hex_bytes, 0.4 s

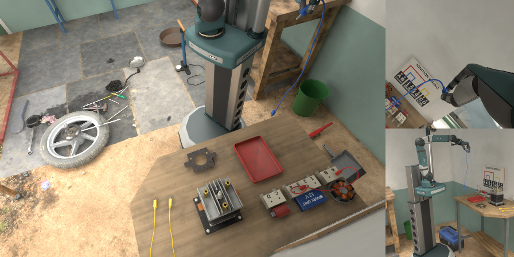R 230 236 471, 6 91 -42, 41 -40 -82, 0, tips 17 36 124, 16 56 126, 7 45 63. Base. Camera 1631, -4 82 57, 100 5 0

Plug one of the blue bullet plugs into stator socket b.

B7F7B29147E8AF79B4FFF800800800800800800800800800800800800
